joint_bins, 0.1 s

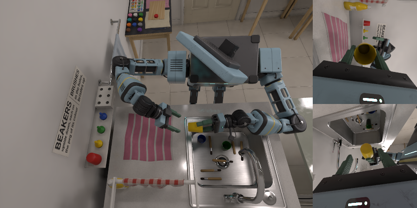R joints 2 114 47 112 152 -62 118, 440 -228 1150, 12 75 -65, -99 2 -17, 76. L joints 101 25 -67 121 49 -29 111, 445 -121 1114, 25 -97 -6, -17 -10 98, 54. Torso joints 375. Base. Camera 743 -216 1975, -44 -14 -89, -9 99 -11

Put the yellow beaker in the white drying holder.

128 128 128 128 128 128 128 175 128 128 128 128 128 128 128 119 128 128 128 128
